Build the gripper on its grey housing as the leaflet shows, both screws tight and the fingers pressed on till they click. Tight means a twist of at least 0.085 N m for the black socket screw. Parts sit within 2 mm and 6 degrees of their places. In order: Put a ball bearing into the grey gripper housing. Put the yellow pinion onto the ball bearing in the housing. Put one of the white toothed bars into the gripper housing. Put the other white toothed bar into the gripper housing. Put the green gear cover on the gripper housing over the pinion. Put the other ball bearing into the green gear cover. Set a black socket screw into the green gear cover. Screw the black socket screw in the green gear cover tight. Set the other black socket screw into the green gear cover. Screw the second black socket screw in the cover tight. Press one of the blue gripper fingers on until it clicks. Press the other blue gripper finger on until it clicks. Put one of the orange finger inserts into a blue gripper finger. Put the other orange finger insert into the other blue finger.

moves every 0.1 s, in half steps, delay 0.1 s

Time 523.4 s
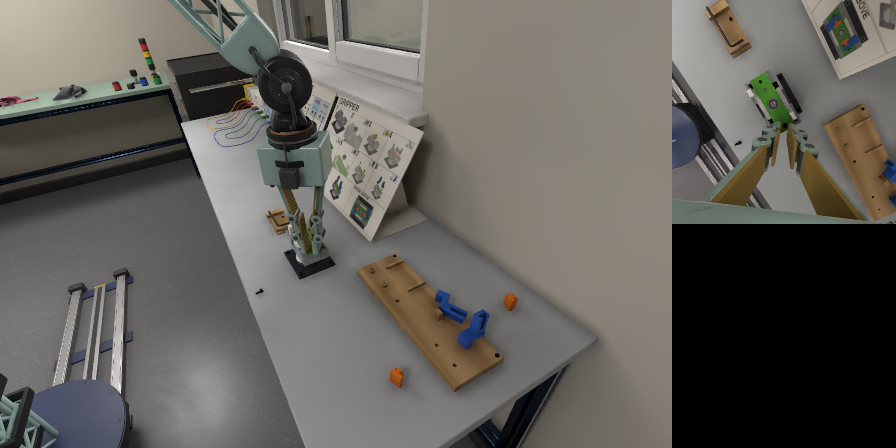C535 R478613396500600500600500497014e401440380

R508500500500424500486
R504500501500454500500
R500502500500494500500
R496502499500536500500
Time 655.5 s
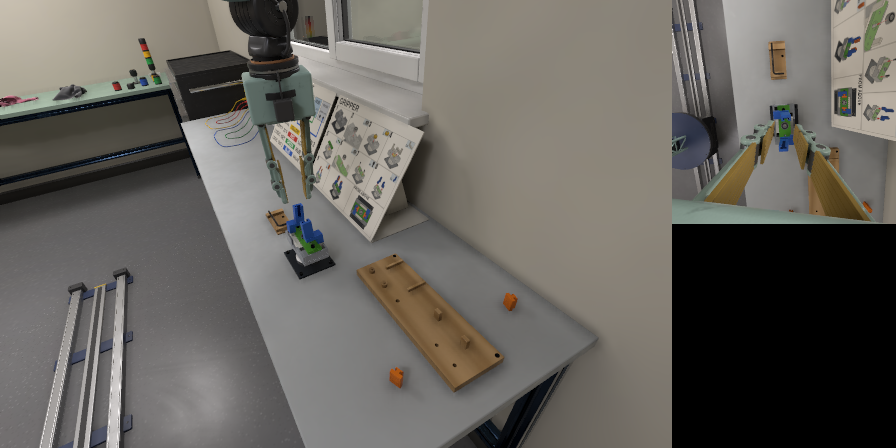C535 R473588410499600501599500515039e407427348

R526500446498570502500
R526498448500570500500
R526500448500568500500
R524500448498568500500
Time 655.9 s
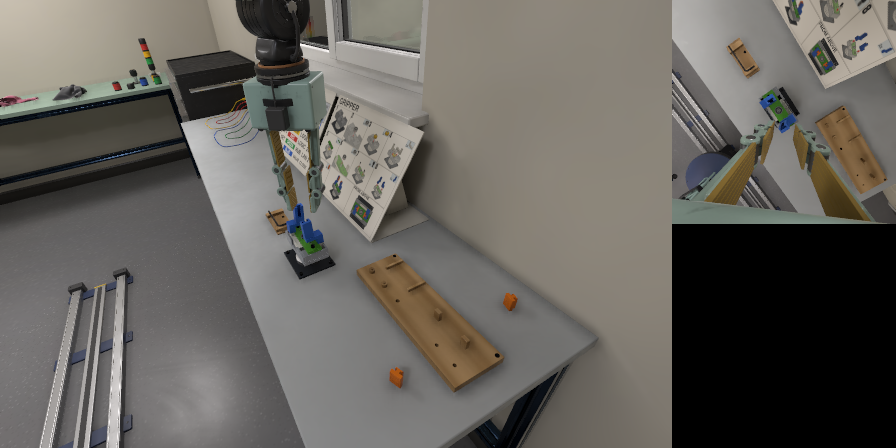C535 R478588399499600501593501463039e411425342

R524502448498568500500
R523500450498568500500
R526500448498570500500
R526500448498570500500
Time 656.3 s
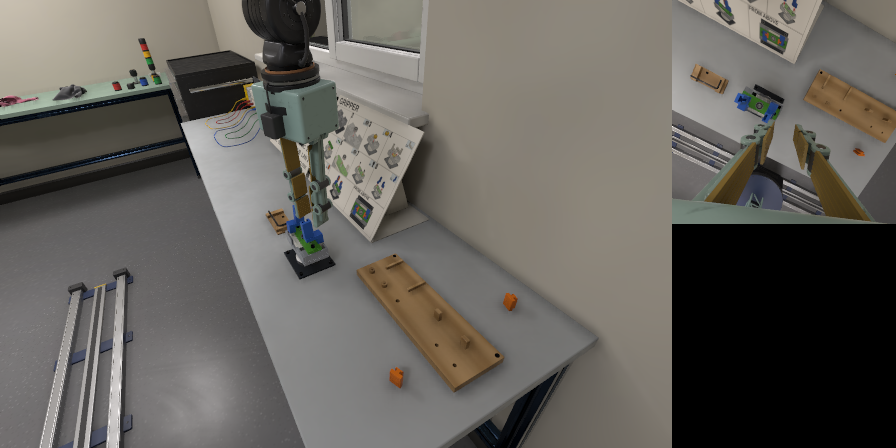C535 R483588388500600501563501422039e414423336

R524498448498568500500
R526500448500568500500
R524500448500570500500
R524500448498570500500
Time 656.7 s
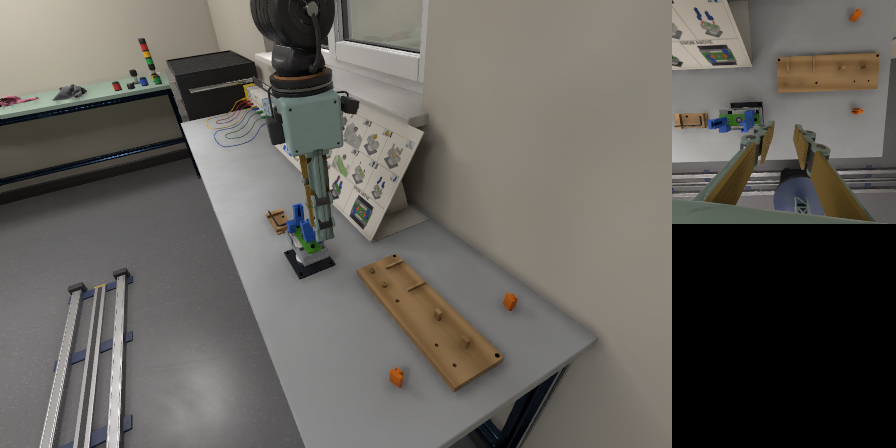C535 R488588377500600502516502401039e417422329

R525500450498568502500
R526500448498568502500
R526500446498568500500
R524500448498568500500
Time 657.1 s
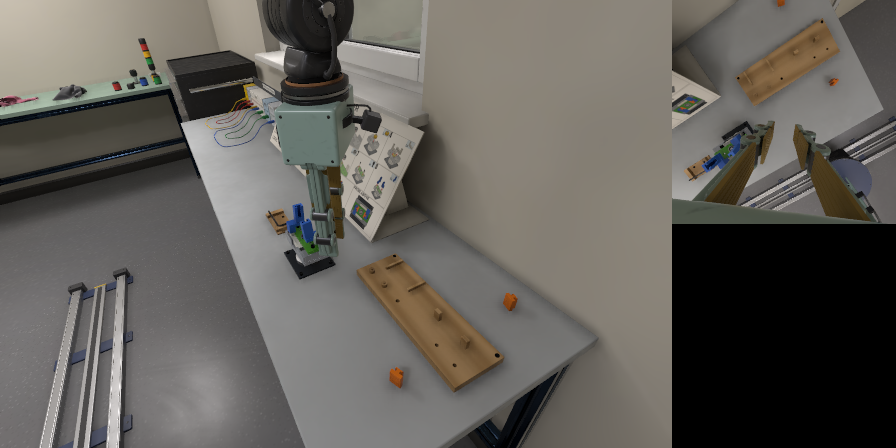C535 R494588364500600501459501409039e420421323

R526502448498570500500
R526502448498570500500
R524500448498568500500
R523500450498568500500
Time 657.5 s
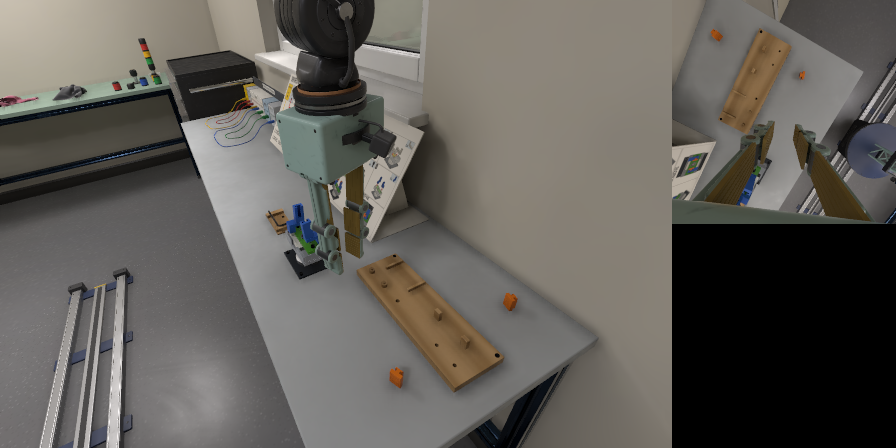C535 R499588355500600501423500436039e423421316

R523500450498568500500
R526500448498570500500
R526500446498570500500
R526500448500568500500
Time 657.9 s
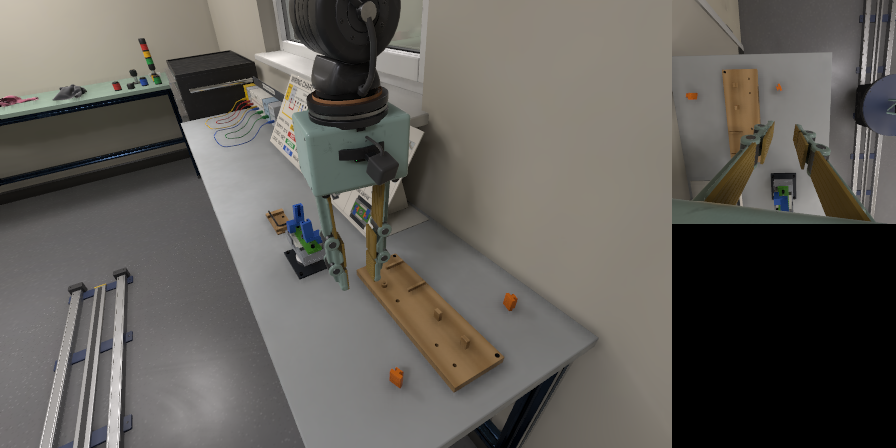C535 R504588344500600500402500483039e426421310

R523500450500568500500
R524500448498568500500
R526500448498570500500
R526502448498568500500
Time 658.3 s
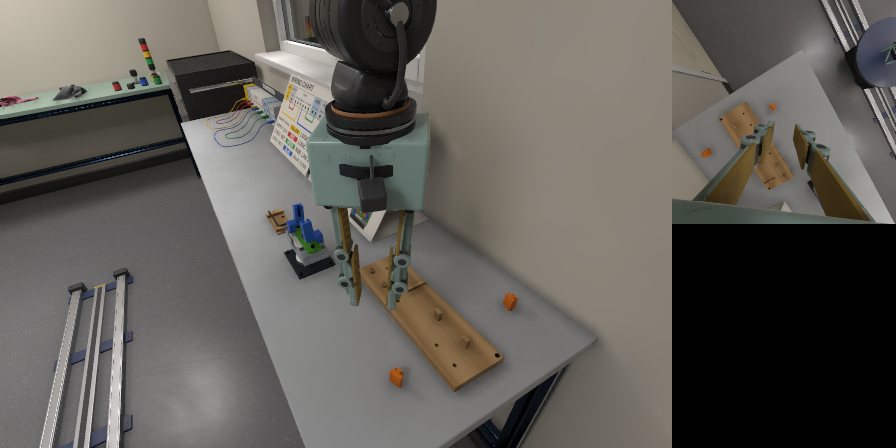C535 R509588333500600501406499534039e430422303

R523506452498564500500
R516526463498550500500
R511548476498532500500
R506572489498516498500
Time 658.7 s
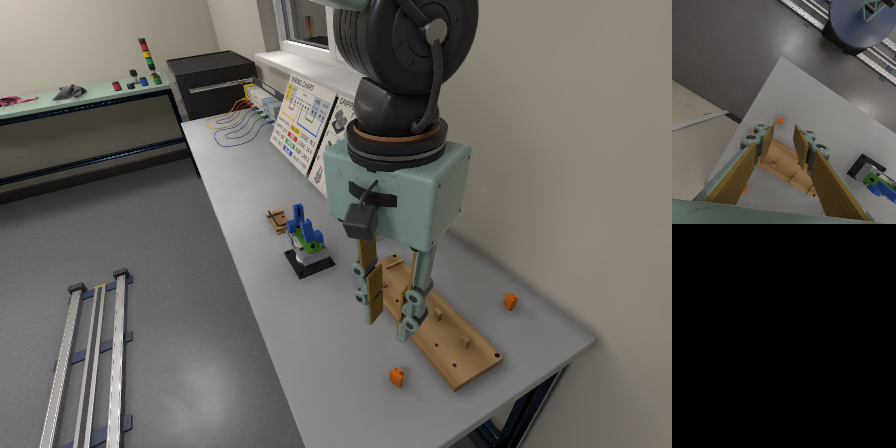C535 R513593325499600500425499566039e434425299

R503586497
R498590500
R498586500
R500570502
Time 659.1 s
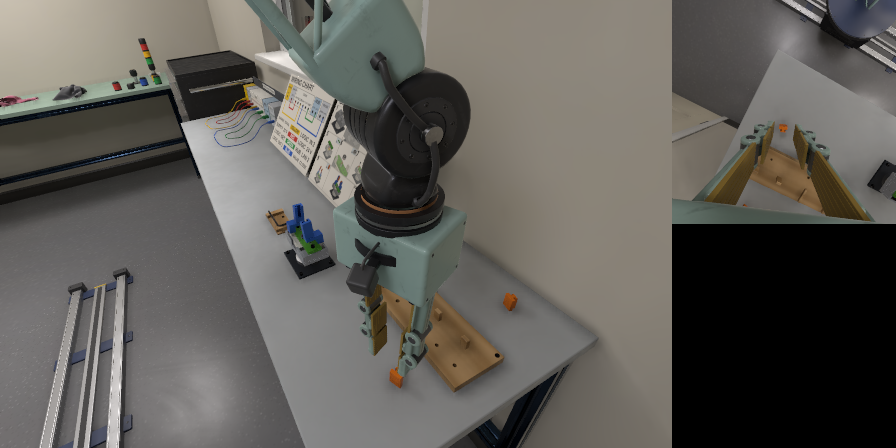C535 R513614324499600500427500568039e442437301

R500550502
R500528500
R500514500
hold
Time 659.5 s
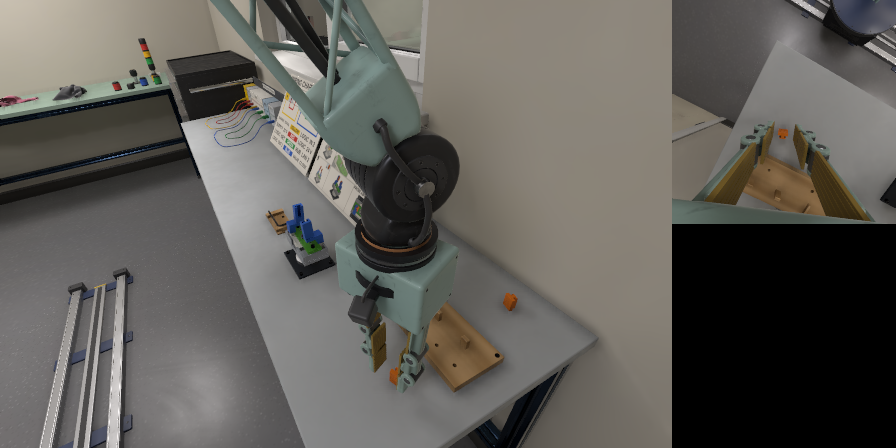C535 R513619324500600500426500568039e445441302

hold
hold
R500508500500500500492
R500516500
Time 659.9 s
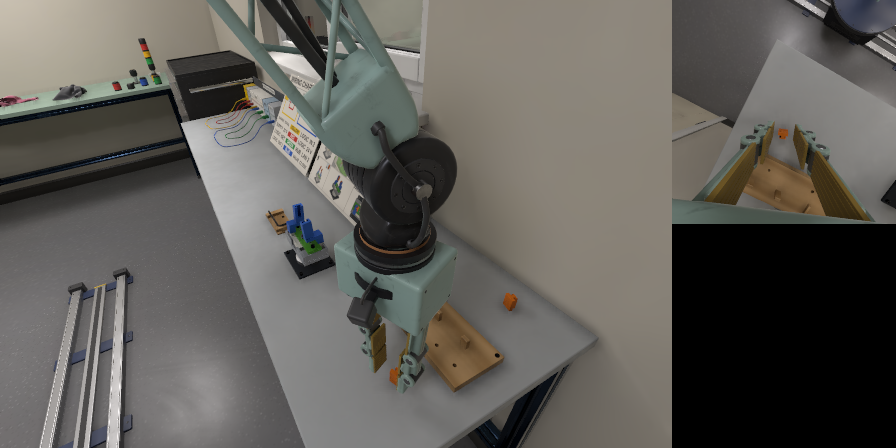C535 R513620324500600500426500568039e445441303

R500524500
R502526500
R502526500
R500522500
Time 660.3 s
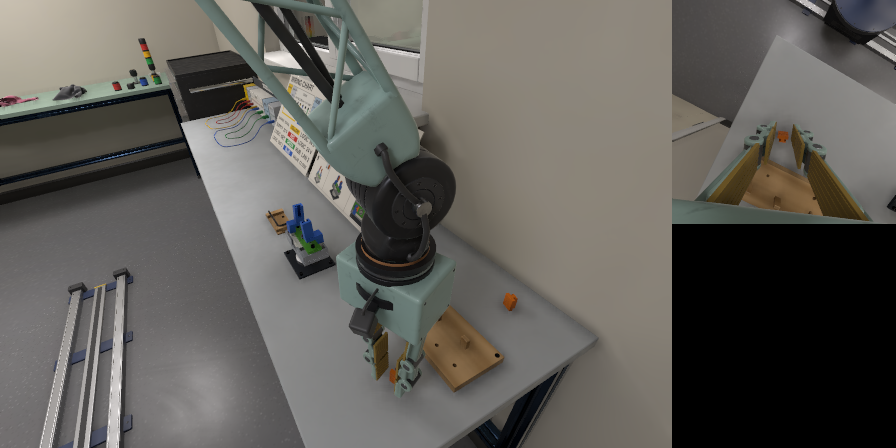C535 R514625324500600500426500568031e447445303

R500516500
R500512500
hold
hold
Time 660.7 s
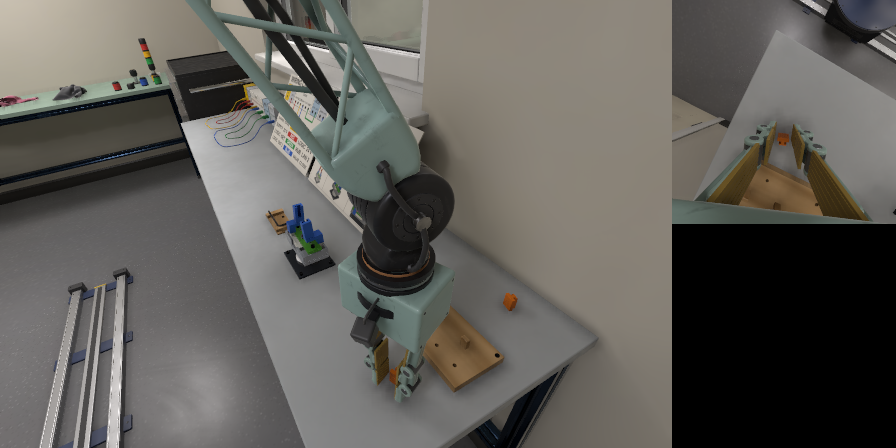C535 R514628324500600500426500568031e448447304

R500498500502500500481
R500500500
hold
hold
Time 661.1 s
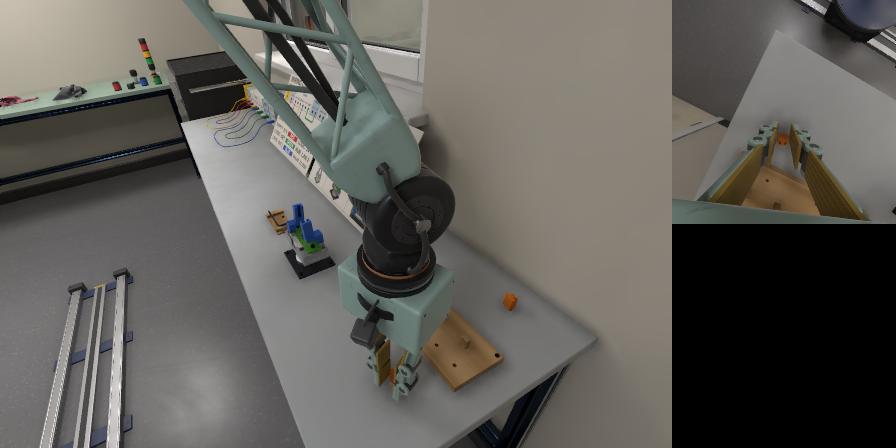C535 R514628324500600501426499568021e448447303

hold
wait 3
R500494500
R500486500
R500468500
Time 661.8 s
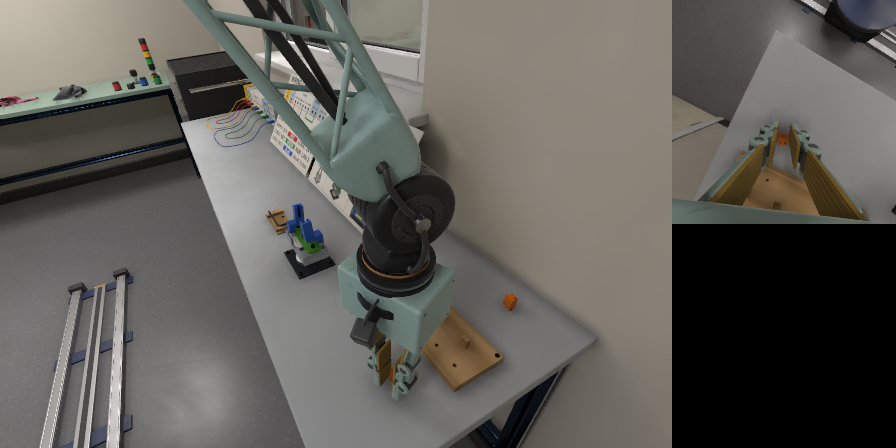C535 R514626324500600501426500568021e447446303

R500450500
R500426500
R500406500
R500396500
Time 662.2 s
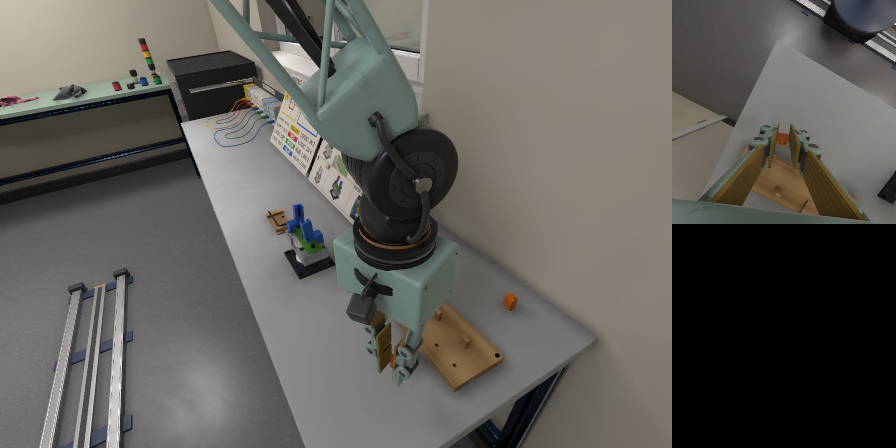C535 R514612324501600501426500568021e441436301

R500394500
R499398504
R495406511499496504500
R484430533499486504500
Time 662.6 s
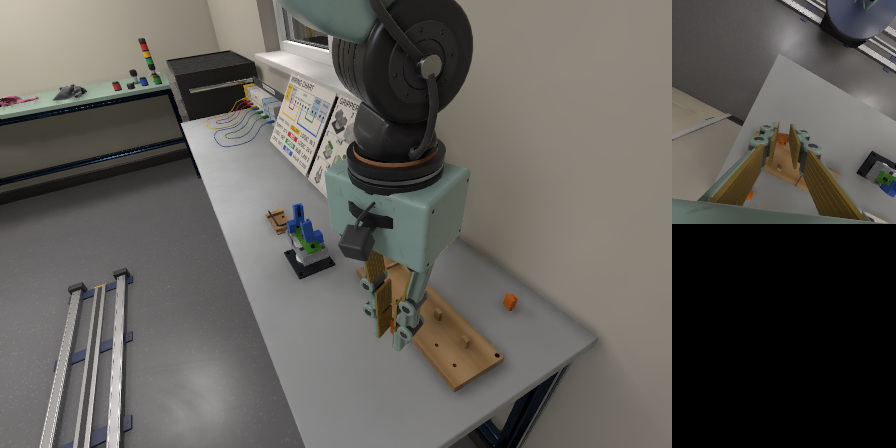C535 R513588326500600501425500566021e432423299

R473460558499478504500
R464484580500470502500
R459496593500464502500
R456500597502462502500
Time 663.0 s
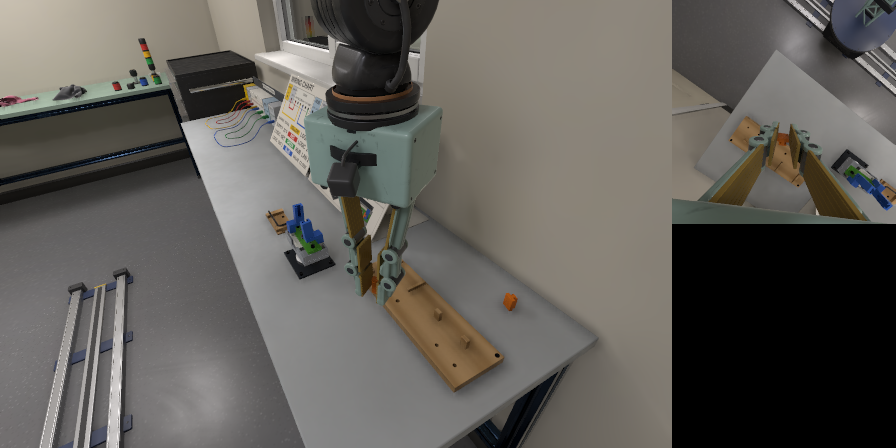C535 R506584341499600500413499550021e426420307

R456500597502462502500
R455500594503462505500
R454500596503462505500
R454500596503462503500
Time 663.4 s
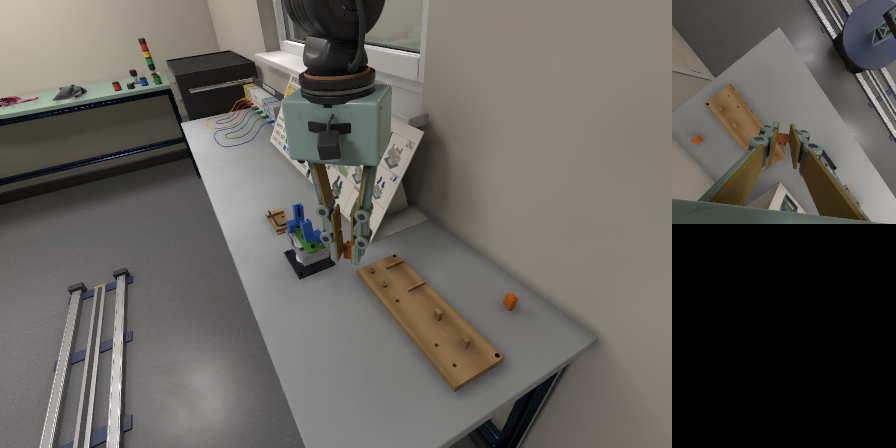C535 R497584361497600499403498524021e421421320

R456500597503462503500
R457500595503462503500
R456502597503462505500
R456500597502462502500
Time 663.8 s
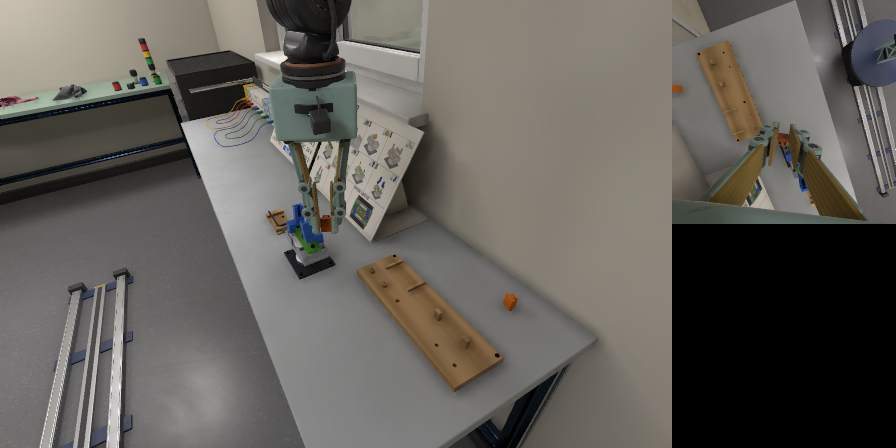C535 R486584384496600499400496491021e417423332

R456500597502462502500
R454500596502462502500
R455502592501464504500
R461506584502468502500
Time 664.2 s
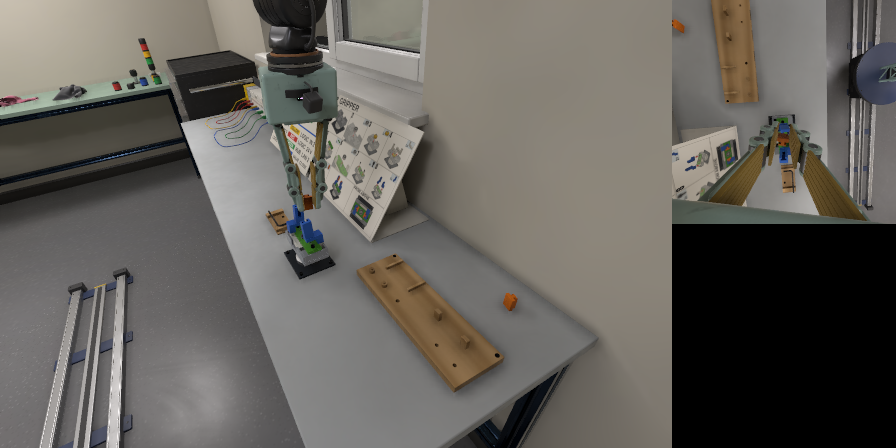C535 R478584402495600497406494467021e411428344

R468514569503474503500
R481524541504484501500
R494528517504494501500
R500522502
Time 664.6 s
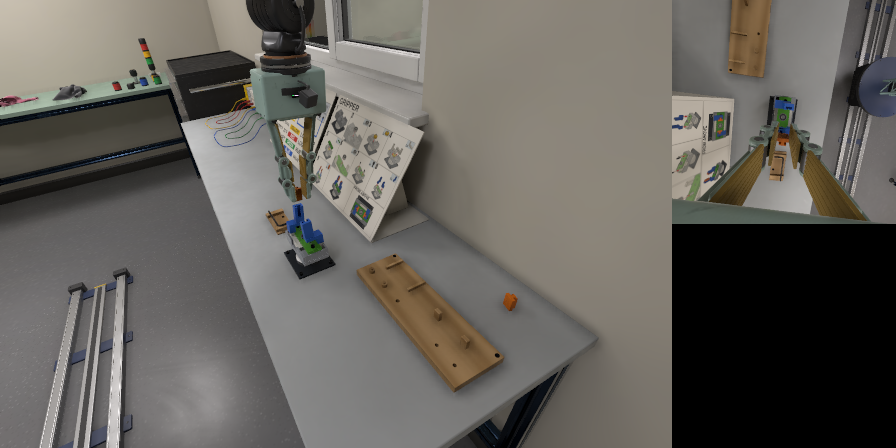C535 R474588412494600496411493455021e410432351

R500514500502500500500
hold
hold
hold
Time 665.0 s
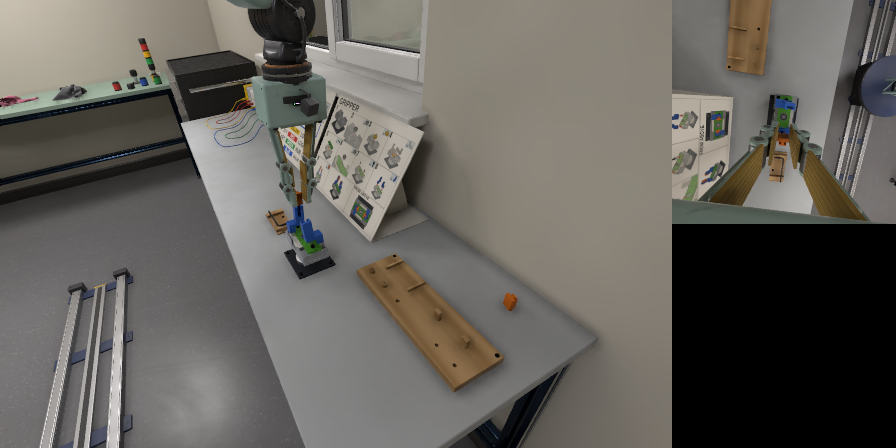C535 R473590412494600497411493455021e410433351

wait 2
R502502500
R502504500500498500500
R504508501
R502510500500498498500
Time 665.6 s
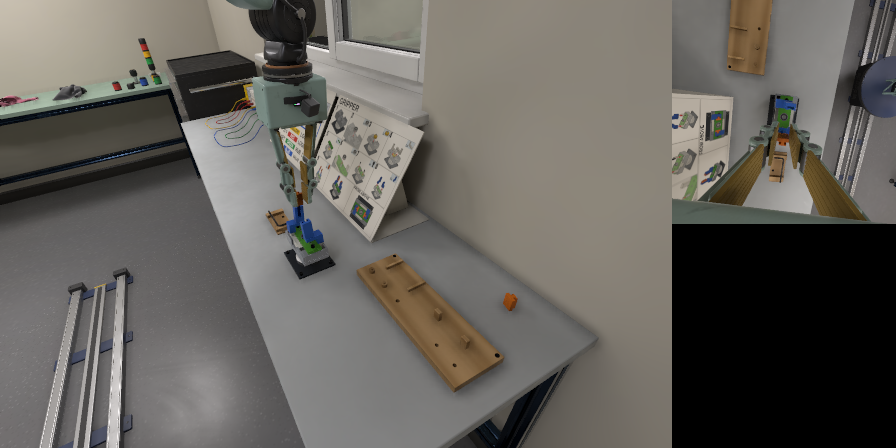C535 R474591412494600497411493454021e411434352

R502512500
R500510500
R502510500
R500512500
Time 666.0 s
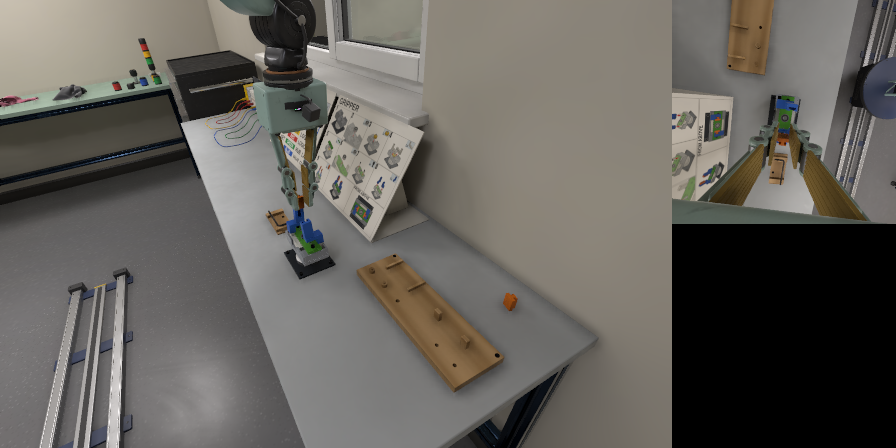C535 R474593412495600497412494454021e411435352

R500512500
R500512500
R500510500
R498512500
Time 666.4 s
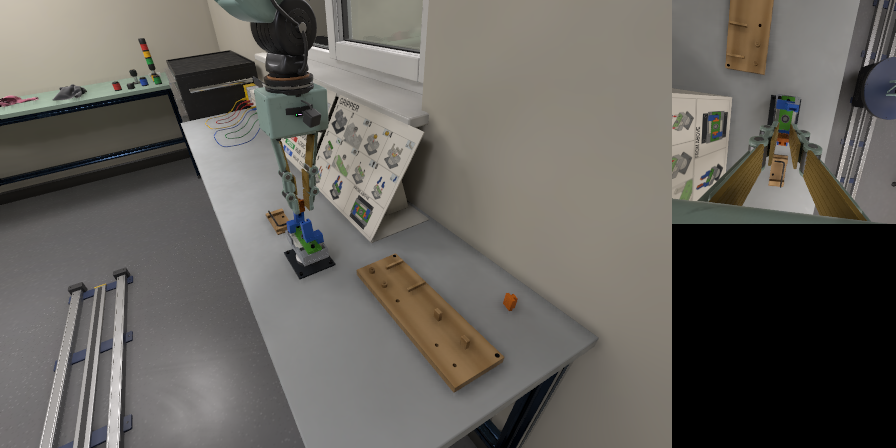C535 R474596412495600497412494454021e412436353

R498512500
R500512500
R500512500
R500512500
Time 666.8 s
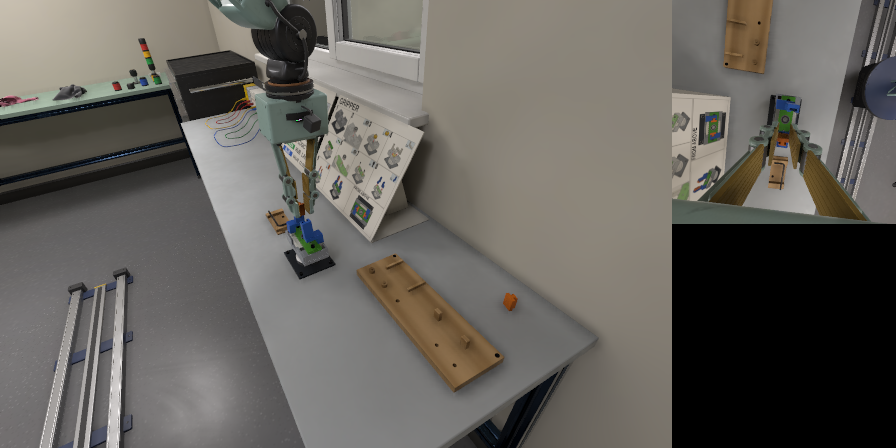C535 R474598412495600497412494454021e412438353

R500510500
R500508500
R500506500
hold
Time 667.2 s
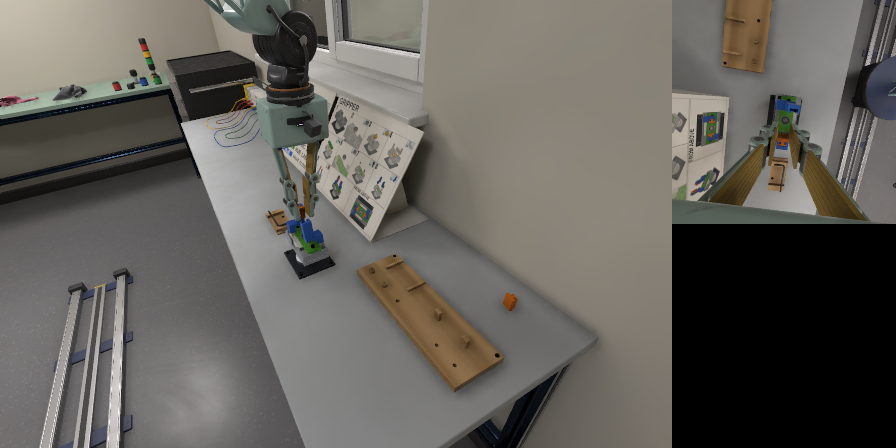C535 R474600412495600497412494454021e413438354

hold
R500500500
hold
hold
hold
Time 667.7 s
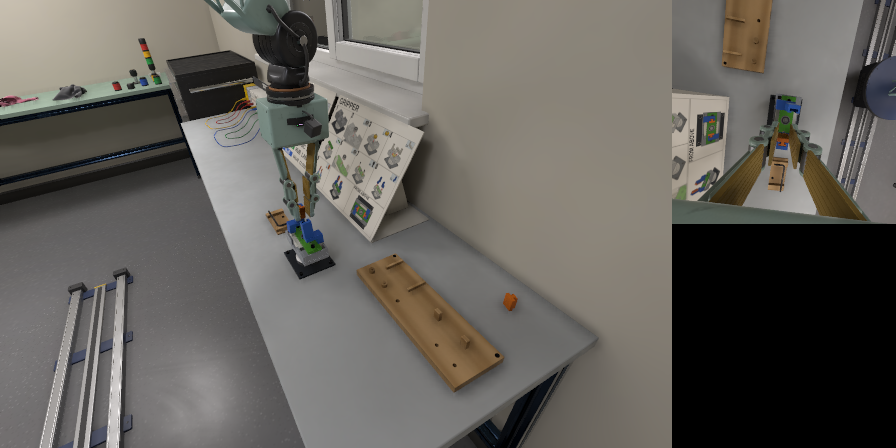C535 R474600412495600497412494454021e413438354

R500500500500500500510
R500500500500500500506
hold
hold
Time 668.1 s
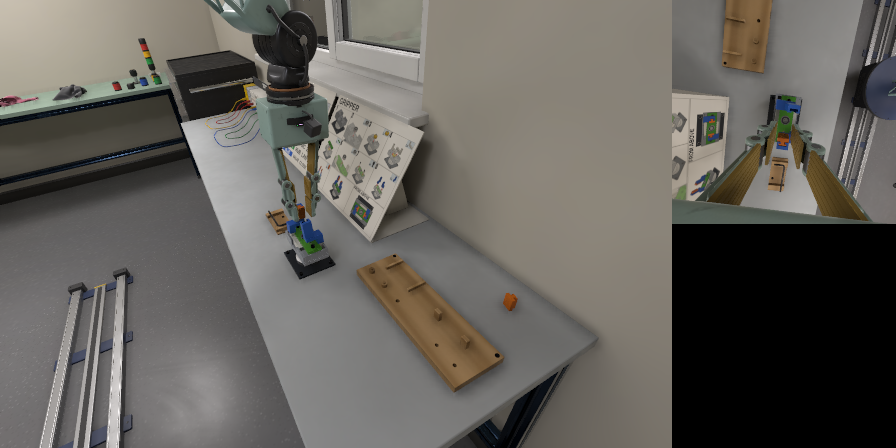C535 R474600412495600497412494454031e413438354

hold
hold
hold
R500494500
R500488500500498500500
